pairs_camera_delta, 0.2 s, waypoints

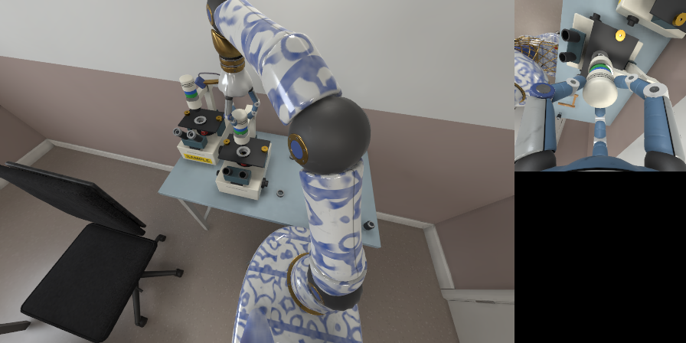R -58 -179 548, 1 53 85, 41 -78 48, 48, tips 0 -32 146, 28 16 145, -28 16 146. Base. Camera 717, 0 -56 -83

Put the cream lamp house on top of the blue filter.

position x=+0 y=+1 z=+2 rotation rx=-0.1 ry=+0.0 rz=+0.1 grip=+2 thumb thumb_x=+0 thumb_y=-2 thumb_z=+0 index index_x=+1 index_y=+1 index_z=+0 middle middle_x=+0 middle_y=+1 middle_z=+0 | base forward=+0 left=+0 turn_left=+0.0
